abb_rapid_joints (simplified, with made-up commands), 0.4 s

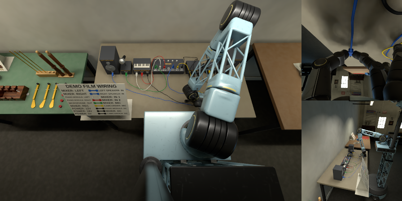R joints 21 77 7 129 59 -55 -59, 367 -234 44, -8 -61 -79, 99 -14 1, 7, tips 0 -19 175, 30 113 166, 0 11 177, -30 105 171. Torso joints 780. Base. Head 0 69. Camera -4 203 1105, 36 0 -93, 0 -100 0
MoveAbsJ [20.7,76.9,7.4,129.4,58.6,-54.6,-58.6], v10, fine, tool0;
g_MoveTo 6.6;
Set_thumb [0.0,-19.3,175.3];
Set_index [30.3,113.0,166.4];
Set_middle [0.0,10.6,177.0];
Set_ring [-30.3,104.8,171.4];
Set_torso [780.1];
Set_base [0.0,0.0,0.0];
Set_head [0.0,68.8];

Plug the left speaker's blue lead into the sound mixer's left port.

MoveAbsJ [26.2,71.8,6.6,135.8,41.2,-50.5,-61.4], v80, fine, tool0;
g_MoveTo 0.0;
Set_thumb [0.0,2.4,165.7];
Set_index [30.3,99.0,175.2];
Set_middle [0.0,-21.1,160.4];
Set_ring [-30.3,95.3,176.5];
Set_head [0.0,68.6];
